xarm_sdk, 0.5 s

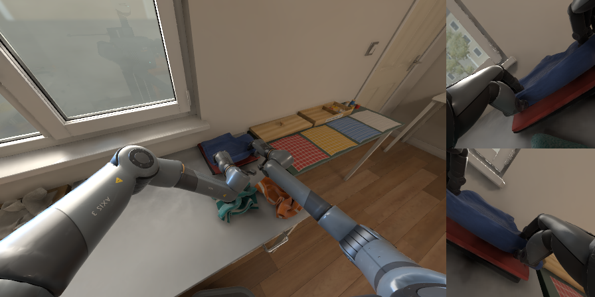R 721 -213 819, 51 20 -84, 79 28 55, 8, tips 16 30 123, 24 53 125, 6 57 125, -14 59 123. L 653 -45 822, 53 19 -83, -78 -28 -56, 8, tips 18 -32 123, 24 -56 126, 6 -58 125, -13 -57 122. Base. Head -5 42. Camera 133 -8 1384, 74 -6 -67, -9 -100 0
right.set_servo_cartesian([721.1, -213.0, 819.3, 146.9, -0.9, 110.3])
right.set_gripper_position(75)
right.move_thumb(15.5, 30.3, 122.9)
right.move_index(24.0, 53.4, 124.8)
right.move_middle(5.6, 57.1, 125.5)
right.move_ring(-13.6, 59.4, 122.7)
left.set_servo_cartesian([653.4, -44.7, 822.3, -145.8, 0.1, -70.4])
left.set_gripper_position(72)
left.move_thumb(17.5, -32.4, 123.5)
left.move_index(24.3, -56.4, 125.6)
left.move_middle(5.6, -57.6, 125.4)
left.move_ring(-13.4, -56.6, 121.8)
base.move(0.0, 0.0, 0.0)
head.move(-5.0, 42.0)

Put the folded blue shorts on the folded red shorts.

right.set_servo_cartesian([722.8, -211.2, 823.5, 147.5, -0.6, 110.3])
right.set_gripper_position(341)
right.move_thumb(16.9, 18.7, 123.5)
right.move_index(26.0, 73.3, 124.3)
right.move_middle(5.6, 73.9, 124.4)
right.move_ring(-15.4, 73.4, 120.8)
left.set_servo_cartesian([655.2, -44.9, 826.1, -146.9, -0.2, -70.4])
left.set_gripper_position(333)
left.move_thumb(16.6, -19.6, 123.5)
left.move_index(26.1, -73.5, 124.4)
left.move_middle(5.6, -72.8, 124.2)
left.move_ring(-15.4, -73.3, 120.6)
base.move(0.1, 0.0, 0.0)
